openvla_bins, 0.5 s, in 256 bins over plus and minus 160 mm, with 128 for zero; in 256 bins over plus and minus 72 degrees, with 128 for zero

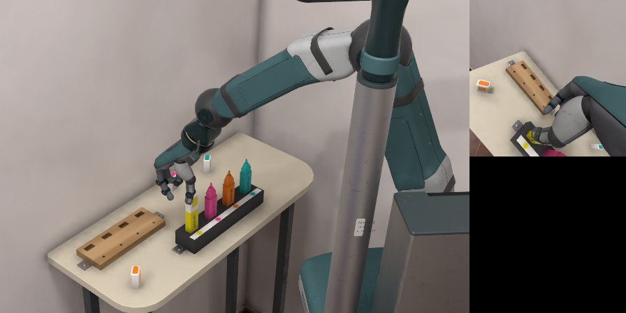R -114 82 1549, 13 87 47, -86 -14 49, 17, tips 15 24 124, 15 70 125, 7 43 74. Base. Camera 1083, 3 -83 -56

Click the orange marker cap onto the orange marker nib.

73 202 90 144 88 102 45 128 128 128 128 128 128 128 128 128 128 128 128
